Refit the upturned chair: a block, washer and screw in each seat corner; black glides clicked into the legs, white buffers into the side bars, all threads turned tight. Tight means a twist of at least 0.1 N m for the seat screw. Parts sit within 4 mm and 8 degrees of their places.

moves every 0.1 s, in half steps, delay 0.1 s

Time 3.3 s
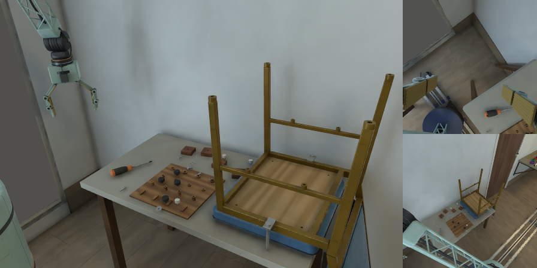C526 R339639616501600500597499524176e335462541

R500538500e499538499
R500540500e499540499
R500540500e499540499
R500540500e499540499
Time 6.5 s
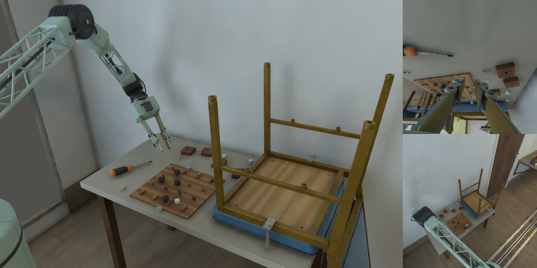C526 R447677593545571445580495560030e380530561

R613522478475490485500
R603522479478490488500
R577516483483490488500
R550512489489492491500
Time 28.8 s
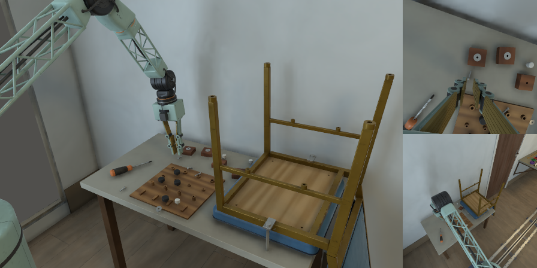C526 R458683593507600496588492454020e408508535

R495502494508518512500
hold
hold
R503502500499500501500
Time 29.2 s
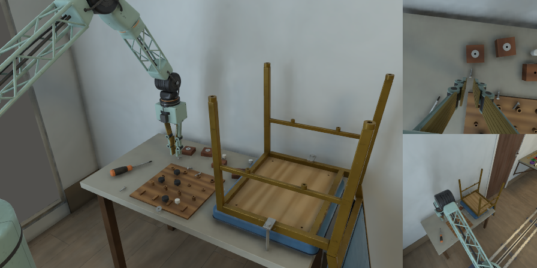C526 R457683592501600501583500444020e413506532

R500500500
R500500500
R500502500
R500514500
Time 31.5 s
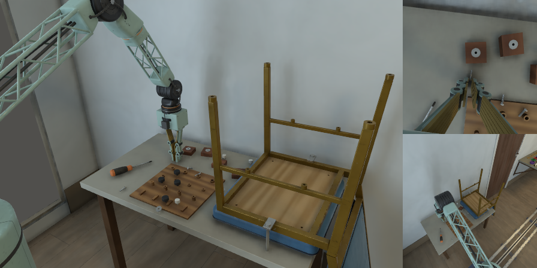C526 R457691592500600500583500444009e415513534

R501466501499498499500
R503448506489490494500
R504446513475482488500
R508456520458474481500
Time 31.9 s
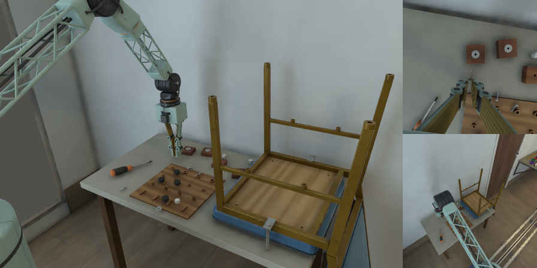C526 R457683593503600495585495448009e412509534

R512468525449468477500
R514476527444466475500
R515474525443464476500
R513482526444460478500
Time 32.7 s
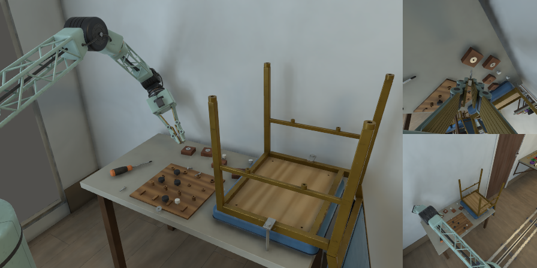C526 R462673603545570444589459520009e390541561

R510512523445454485500
R509514522442456488500
R509516522441460489500
R508518523441462489500
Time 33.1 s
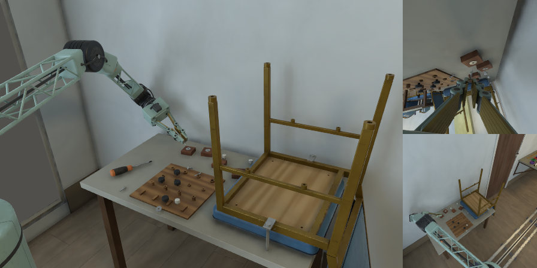C526 R465675608567543439574471561009e381562570

R509520522441466489500
R505518517449474489500
R504516513459482491500
R503508506478488493500
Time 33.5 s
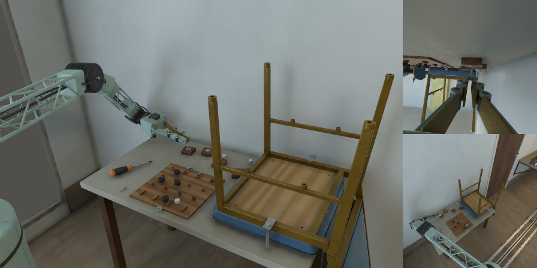C526 R466678612580517443558496581009e375584574

hold
hold
R499502501
hold
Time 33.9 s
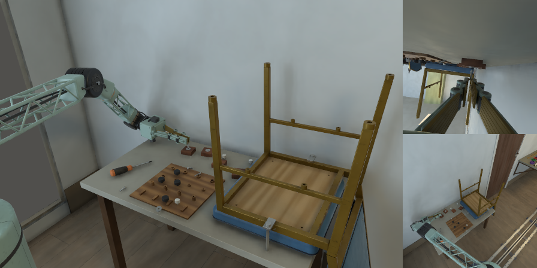C526 R467679612583511445555500583009e373590575

R500504500
R501510501
R501512501
R500508500
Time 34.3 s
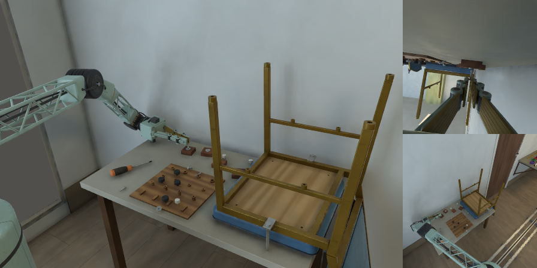C526 R467681613583512445555499583009e373591575

R499506499
R500506500
R500506500
R500508500
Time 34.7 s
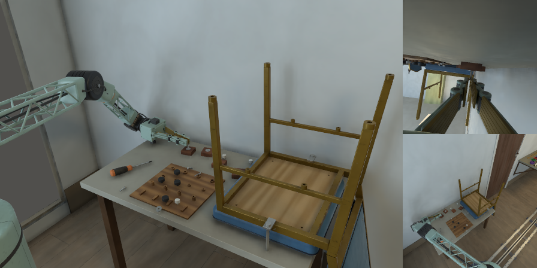C526 R467682613583511445555499583009e373593575

R500508500
R500508500
R500508500
R500508500
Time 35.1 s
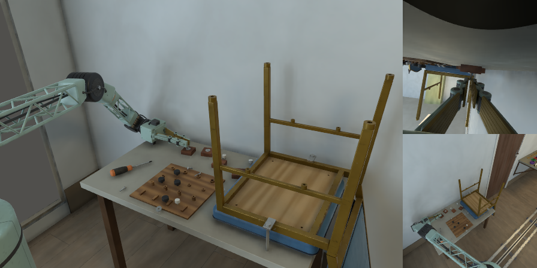C526 R467684613583511445555499583009e373594575

hold
hold
hold
R500500500500500500512
hold
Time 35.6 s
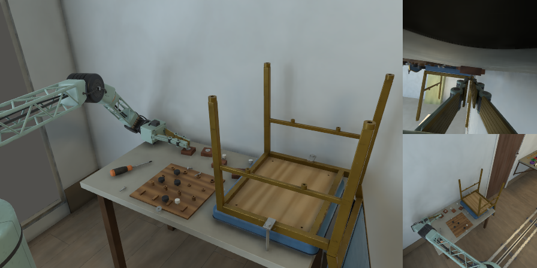C526 R467684613583511445555499583009e373595575

hold
hold
hold
hold
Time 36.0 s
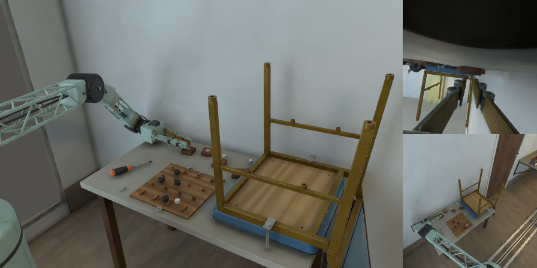C526 R467684613583511445555499583021e373595575

hold
hold
hold
hold
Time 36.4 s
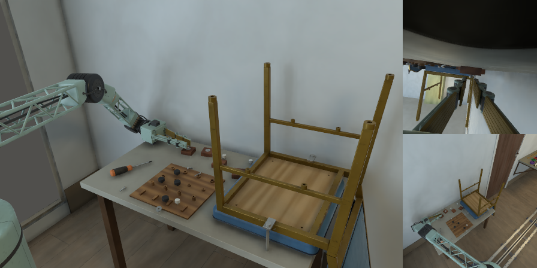C526 R467684613583511445555499583021e373595575

hold
hold
hold
hold
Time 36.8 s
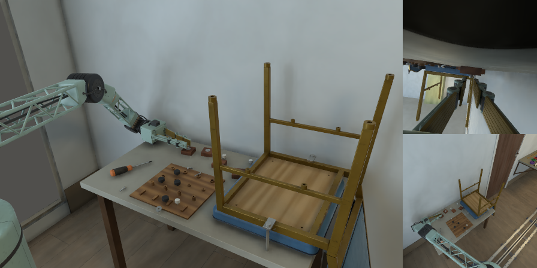C526 R467684613583511445555499583021e373595575

hold
hold
hold
hold
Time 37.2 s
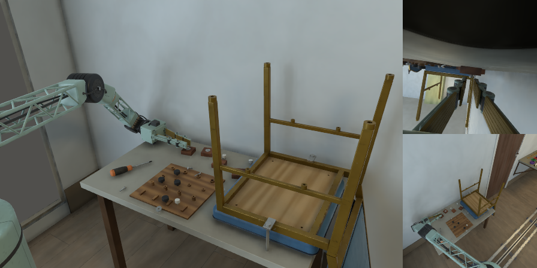C526 R467684613583511445555499583021e373595575

hold
hold
hold
hold
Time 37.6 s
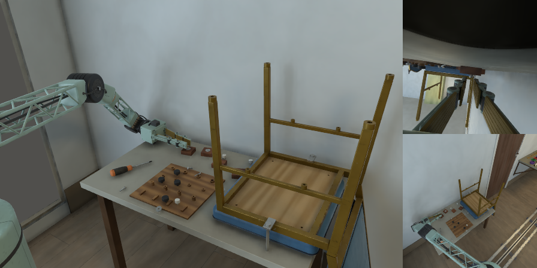C526 R467684613583511445555499583021e373595575

hold
hold
hold
hold
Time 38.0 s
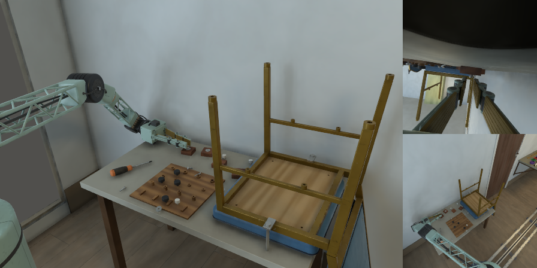C526 R467684613583511445555499583021e373595575

hold
hold
hold
hold
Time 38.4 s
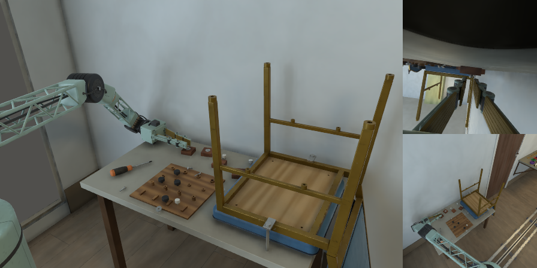C526 R467684613583511445555499583021e373595575

hold
R500484500
R499466501501500501540
R496452498515504508540
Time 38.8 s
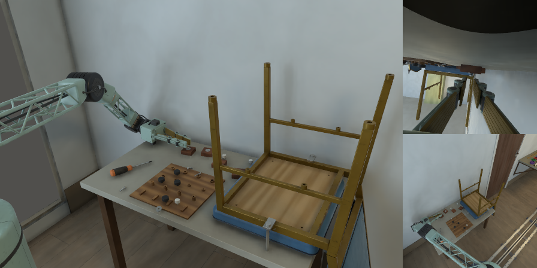C526 R467682612583511445555499583021e373594575

R493454495530510518540
R492464494546518526531
R490480493554524532500
R492486491557530535500
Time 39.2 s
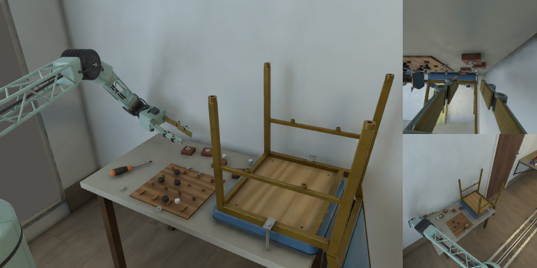C526 R465674612578530445560489579064e375571573

R490486493557534535500
R492490497555536533500
R496494496557538532500
R500500494557540529500
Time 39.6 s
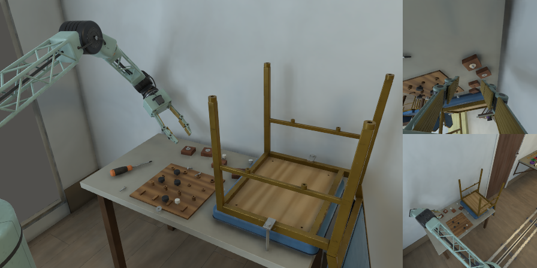C526 R463672610553569451581475553067e384544565

R504502496556540525500
R507506499556542522500
R511508498557542521500
R514512498556542519500
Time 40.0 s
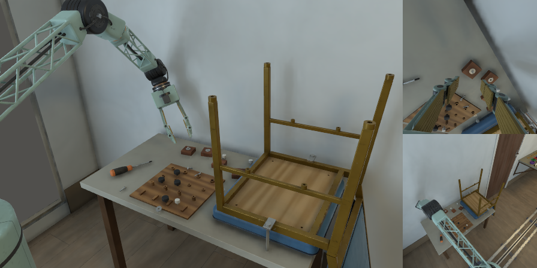C526 R464673609530591472595474515067e396524552

R514516498556544519500
R517518498556544519500
R520516498553542519500
R520514501545534516500
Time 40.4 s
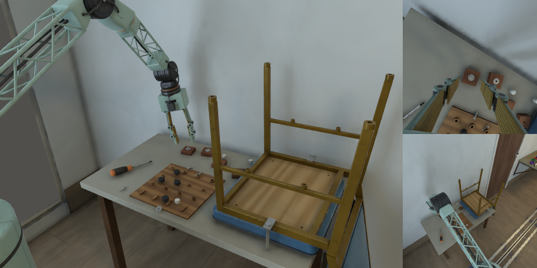C526 R467676609515599503596486476067e407511538

R517512501533526513500
R510508499518514508500
hold
R500500500
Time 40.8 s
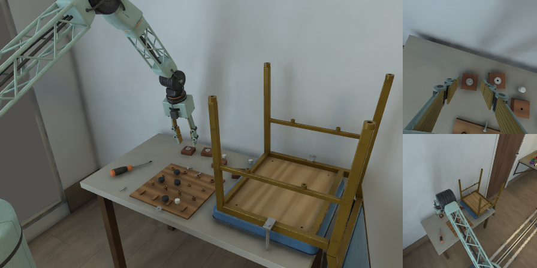C526 R469678609510597520591499459067e414507530

hold
R500502500
R500518500
R501532501
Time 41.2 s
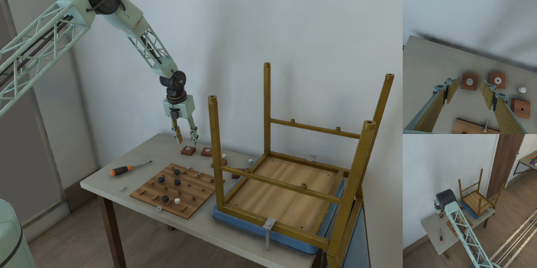C526 R469679609509597520591500459067e415507530

R501540501
R500538500
R500528500
R500516500
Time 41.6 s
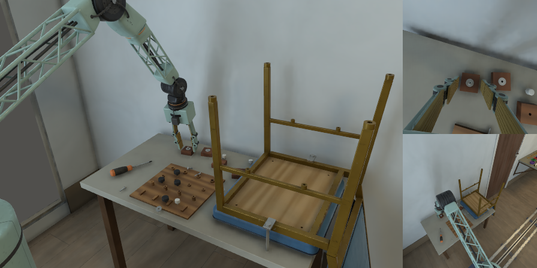C526 R470687609509598520591500460067e417512532

R500506500
R500504500
hold
hold
R500500500501502501481
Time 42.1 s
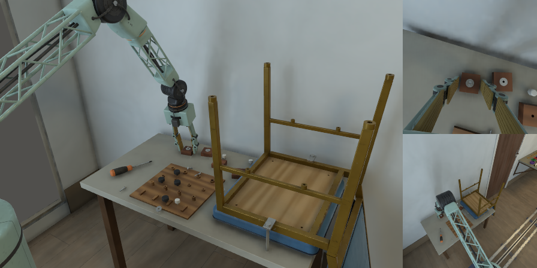C526 R470688609509598520591500460067e417514533

hold
R500500500500500500500
hold
hold
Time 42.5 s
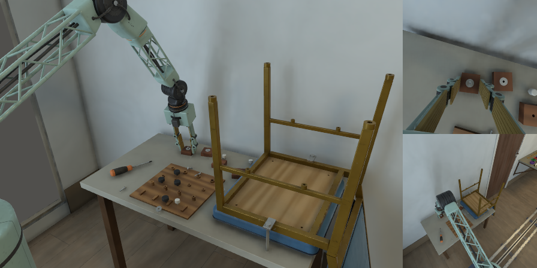C526 R470688609509597521591500459055e417514533

hold
R500500500500500500492
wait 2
R500482500
R503462497500502500500
R508440485499510501500
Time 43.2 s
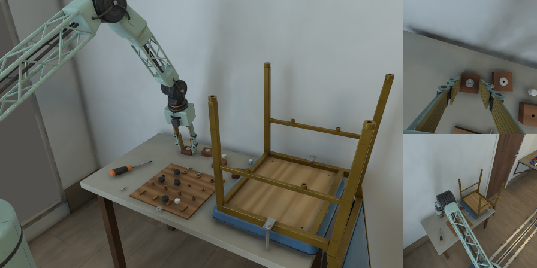C526 R470687609509597521591500459054e417513532

R517434471498522504500
R530440447498542507500
R544456427495558510500
R549466417495566510500
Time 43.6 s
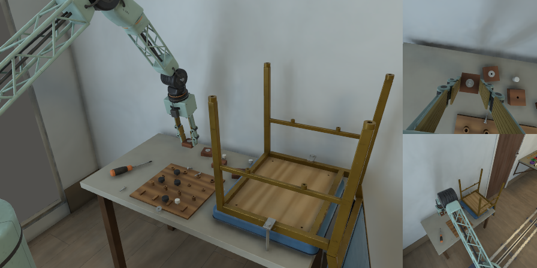C526 R473674603511598519582502443054e416502526

R550464416497570508500
R550464416495570507500
R550466413494568505500
R547468413496568504500
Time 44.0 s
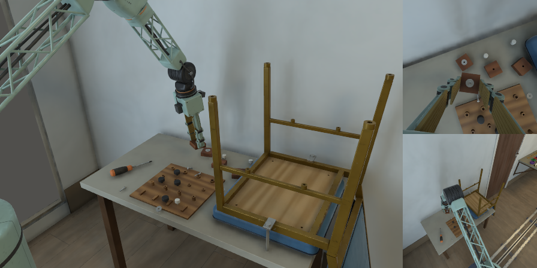C526 R484666584512599513543506410054e420495516

R547472413496570504500
R545474410496570504500
R543482408496568504500
R542484407497568506500
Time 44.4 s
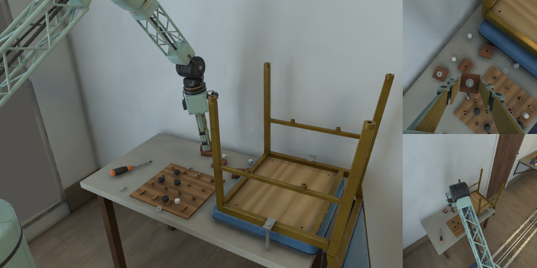C526 R494660565512599505492506400054e425490506

R541488405497570506500
R538492402496570504500
R538492402496568504500
R538496402494568505500
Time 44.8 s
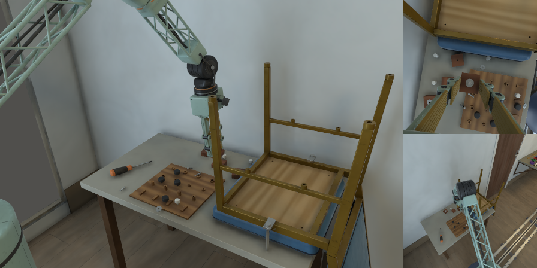C526 R503657545509600499443504418054e431487496

R537498401494568505500
R534500401493568504500
R534502401491568502500
R532504399490568501500
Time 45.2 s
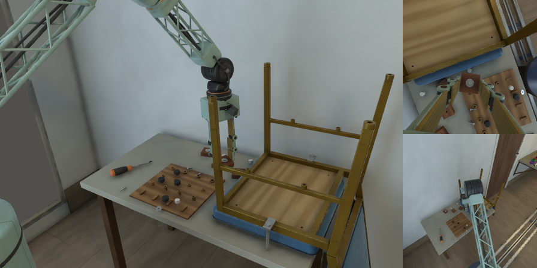C526 R511656523503600493410500457054e438487485

R534506398489568502500
R534506398489568502500
R532508399487568501500
R528508403486564499500
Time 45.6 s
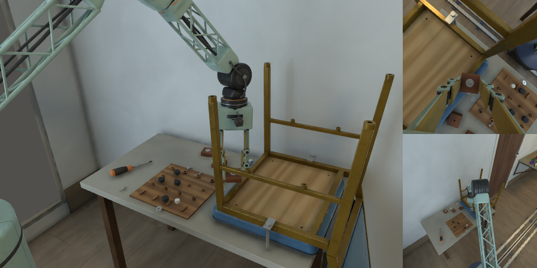C526 R518657501495599487400496509054e446490475

R526506410486556499500
R520508433489542500500
R513504458492528500500
R506502480
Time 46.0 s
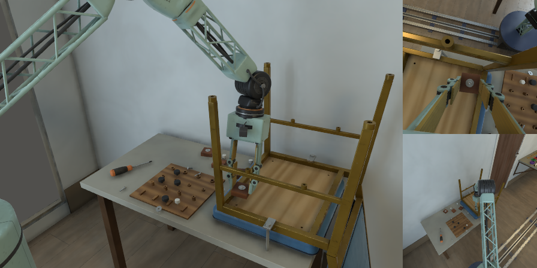C526 R523658482488598484413498549054e454494465

R500500494496502498500
R499500501
hold
hold
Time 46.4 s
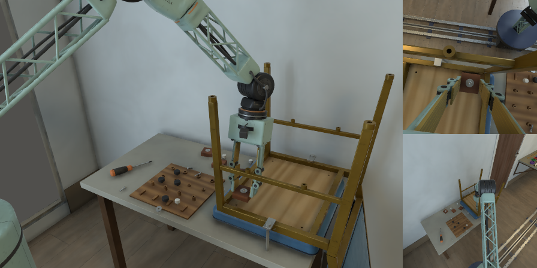C526 R524658480488597481416500554054e454494465

R494516497
R490530495
R492536497
R496528498
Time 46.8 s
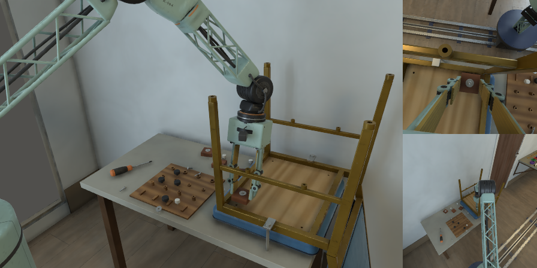C526 R523662479488597481416500554054e455496465

R499524499
R500520500
R500514500
R500510500
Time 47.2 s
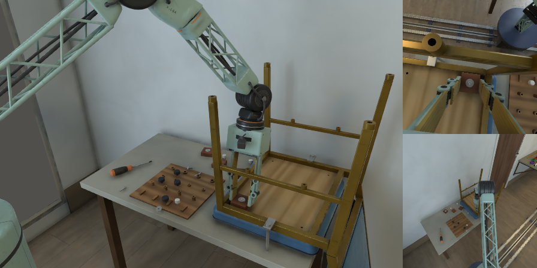C526 R522667479488597481416500554054e457499466

hold
R499502499
R497500494
R497500494
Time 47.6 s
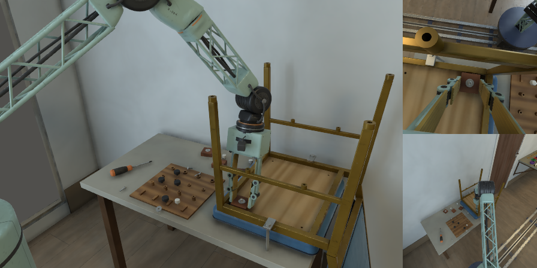C526 R522669479488597481416500554054e458499466

hold
hold
R499500499499500501510
R499500499500500500507
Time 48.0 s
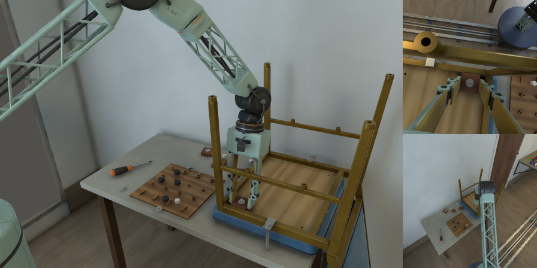C526 R522669478488598482416500554054e457499466

hold
hold
hold
hold
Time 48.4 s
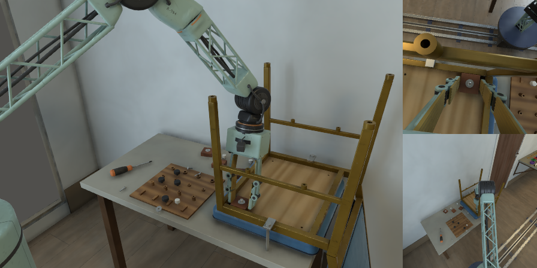C526 R522669478488598482416500554062e457499465

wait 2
R501496499508502509500
R506492497516504515500
R507490493521504516500
R504490499522504515500
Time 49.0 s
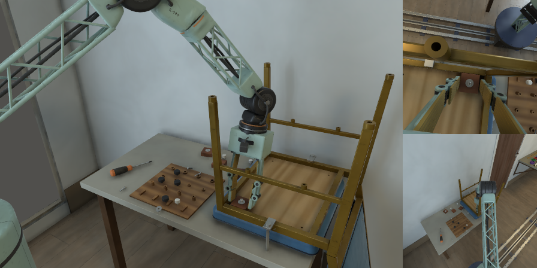C526 R522668478483598487417493555062e459500462

R497494503515504511500
R488498508
R483500511
R483500511
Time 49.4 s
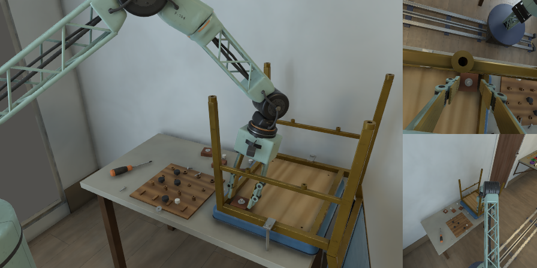C526 R522666478475597497419481555062e462501457

R486500508
R490500507
R494500505
R494500505
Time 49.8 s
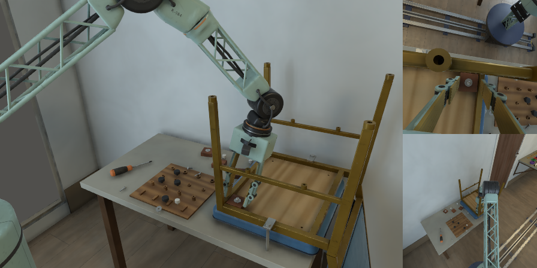C526 R519666480476597497419481556062e460500458

hold
hold
hold
R500490500
